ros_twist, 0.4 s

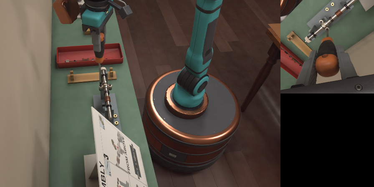R 629 213 1179, 0 1 -100, 60 80 1, 31. Camera 783 827 1684, -29 -59 -75, -93 36 8

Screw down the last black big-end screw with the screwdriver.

twist: {linear: {x: 0.003, y: 0.001, z: 0.002}, angular: {x: -0.01, y: 0.00, z: -1.12}}
gripper: {position: 0.000}
